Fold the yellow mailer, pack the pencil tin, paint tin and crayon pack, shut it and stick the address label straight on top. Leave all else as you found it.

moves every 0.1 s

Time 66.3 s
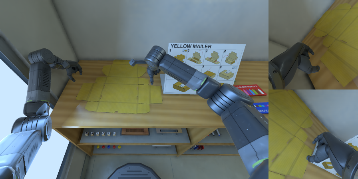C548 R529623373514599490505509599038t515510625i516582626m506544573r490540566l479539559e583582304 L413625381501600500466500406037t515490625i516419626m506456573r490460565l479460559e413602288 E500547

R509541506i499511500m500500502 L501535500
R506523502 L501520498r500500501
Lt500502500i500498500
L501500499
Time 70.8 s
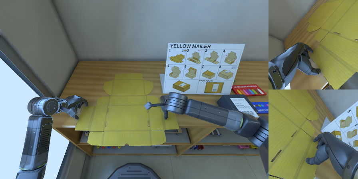C548 R544640330514599492500508600048t515504624i514590626m506544575r490540566l479539560e611593280 L429641331500600501470501405049t515497624i515410626m506457575r490460566l479461560e415630240 E500547

R502500498 Lt500493500i500507500m500500497r500500497l501500497
L500501500i500504499m500500497r500500497
Ri501499499 Lt501496500m500500497r500500497l501500498
R499498501i501501500 L500499500l500500498
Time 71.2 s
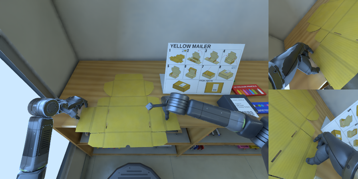C548 R545640329514599491500509600048t515504624i514590625m506544575r490540566l479539560e612593280 L430641330501600500471500404041t514492624i515416625m506457570r490460562l479461557e416630240 E500547

R494489503t500505494 L499491502t501503501i500497501m500500499r500500499l500500499
R487479506t501511486 L499482505t501514501i500486501m500500503r500500502l500500502
R479472512t501511484i500501500 L505474504t500520499i500482500m500500505r500499504l500500503
R474473519500498500500t500507491i500499500 L514474500500498500500t500516497i500484497
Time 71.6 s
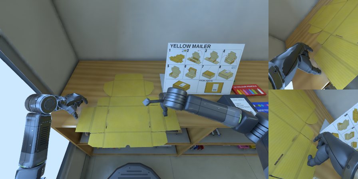C548 R540634332514599491500509600038t516514612i515591626m506544575r490540566l479539560e608592285 L430636331501600500471500404060t515504625i515402626m506457572r490460564l479461557e414629244 E500547

R478482532499496502500t499505502i501485498m500500498r500500499l500500499 L527481494500495501500t500508498i500492498r500500502l500500502
R485493542499495503500t499497502i500499500m500500499r500499500l501500500 L537491488500493500500
R491500550498494504500t501500496i500498491e485492516 L545497483500492500500e529511495
R493502552498493504500t500498494i500496483m500500501e484491516 L547500482500492500500e532511493
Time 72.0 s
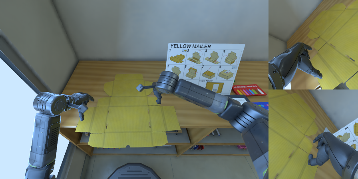C548 R533630347512599490493511599034t516516610i515586624m506544573r490540566l479539560e600590293 L444631327500600500479500402072t515512623i515394624m506457574r490460566l479461559e422631245 E500547

R493502553499492504500t500501496i501491484 L547501482500492500500e530509494
R493503553499492504500t500507498i500493498m500500499r500501499l500500499 L546501482500491500500e518505497
R493503554499492504500t502517496i502485499m500500497r500500497l500500498 L546501481500491500500e509502502
R493503554499493504500t500501500i500501499m500500501r500501500l499500500 L547501481500491500500e507500506
